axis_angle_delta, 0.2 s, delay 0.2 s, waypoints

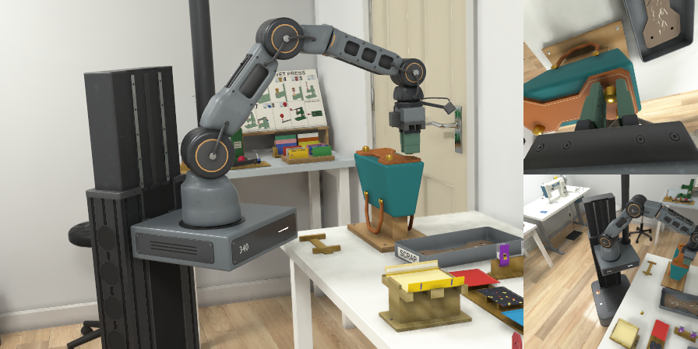R 408 380 250, 1 0 -100, 63 -78 1, 17. Base. Camera 1114 -1377 543, -54 82 -18, 84 54 -6

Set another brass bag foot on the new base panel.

position: 0.0 0.0 -0.4; rotation: 0.15 -0.53 -0.84 0.2; gripper: 0.0
base: 0.0 0.0 0.0
